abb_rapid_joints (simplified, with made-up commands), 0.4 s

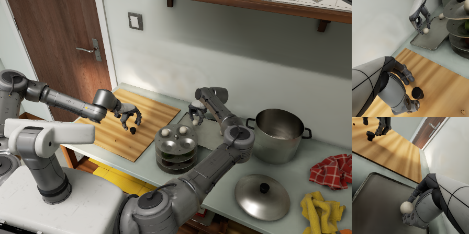R joints 76 47 -70 67 106 -53 -31, 800 -197 863, 1 0 -100, 50 87 0, 16, tips 15 27 134, 17 71 135, 7 47 75, -11 44 67. L joints 92 57 -103 115 51 -40 69, 660 95 886, 0 0 -100, -86 51 0, 46, tips 13 -20 134, 26 -81 136, 7 -82 135, -11 -43 72. Torso joints 630. Base. Camera -237 -385 1768, 74 21 -64, 27 -96 -1
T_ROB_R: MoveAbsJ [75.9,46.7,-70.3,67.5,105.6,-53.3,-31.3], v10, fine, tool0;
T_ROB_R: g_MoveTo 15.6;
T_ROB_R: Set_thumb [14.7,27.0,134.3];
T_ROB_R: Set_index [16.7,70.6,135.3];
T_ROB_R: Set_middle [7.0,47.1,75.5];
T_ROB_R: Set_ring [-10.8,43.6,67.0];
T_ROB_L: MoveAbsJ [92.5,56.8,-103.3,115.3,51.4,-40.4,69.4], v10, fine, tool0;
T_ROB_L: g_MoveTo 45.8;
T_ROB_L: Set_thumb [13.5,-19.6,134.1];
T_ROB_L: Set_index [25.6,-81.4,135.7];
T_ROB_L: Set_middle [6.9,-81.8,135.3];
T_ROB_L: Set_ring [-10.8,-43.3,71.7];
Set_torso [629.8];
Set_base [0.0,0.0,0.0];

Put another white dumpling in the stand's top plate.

T_ROB_R: MoveAbsJ [78.7,55.7,-69.8,84.9,105.9,-55.3,-24.3], v300, fine, tool0;
T_ROB_R: g_MoveTo 0.2;
T_ROB_R: Set_thumb [15.0,31.4,133.7];
T_ROB_R: Set_index [16.7,67.2,134.7];
T_ROB_R: Set_middle [7.0,47.0,74.1];
T_ROB_R: Set_ring [-10.8,44.1,65.9];
T_ROB_L: MoveAbsJ [92.2,56.7,-103.3,115.2,51.0,-40.4,69.6], v10, fine, tool0;
T_ROB_L: Set_thumb [13.2,-20.3,134.1];
T_ROB_L: Set_index [25.6,-80.8,135.7];
T_ROB_L: Set_middle [6.9,-82.2,135.4];
T_ROB_L: Set_ring [-10.8,-43.3,71.9];
Set_torso [632.5];
